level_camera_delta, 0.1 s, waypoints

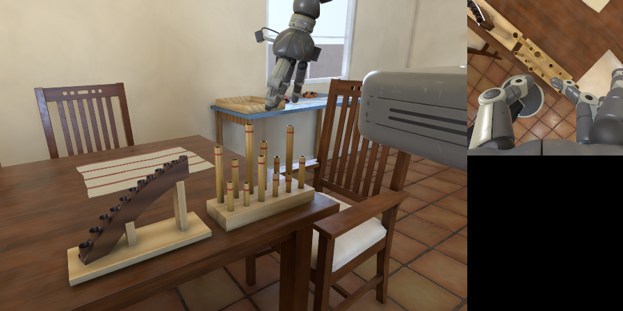R 103 103 742, -32 95 5, 37 8 93, 32, tips 0 -34 175, 30 122 159, 0 21 176, -30 122 159. Camera 402, -1 32 95, 100 3 0

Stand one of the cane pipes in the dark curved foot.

R467511498504485509507t500501501i500502498m500509503r500502498
